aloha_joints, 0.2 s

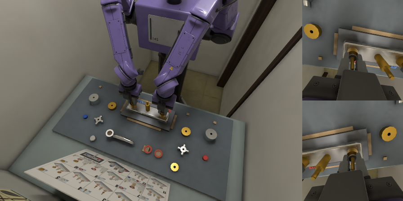R joints 145 -8 26 107 -1 -46 47, 445 -58 101, 0 0 -100, 2 -100 0, 20. L joints 149 -9 19 112 6 -42 37, 442 103 101, 0 0 -100, 2 -100 0, 20. Torso joints 766. Base. Camera 798 199 744, -50 -22 -83, -38 92 -2
[2.607, -0.154, 0.337, 1.959, 0.111, -0.731, 0.638, 0.21, 2.538, -0.146, 0.458, 1.865, -0.021, -0.798, 0.821, 0.21, 0.766, 0.000, 0.000, 0.000]

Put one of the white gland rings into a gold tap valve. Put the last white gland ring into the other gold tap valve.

[2.604, -0.154, 0.336, 1.958, 0.111, -0.730, 0.638, 0.32, 2.538, -0.146, 0.457, 1.865, -0.020, -0.798, 0.821, 0.32, 0.766, 0.000, 0.000, 0.000]
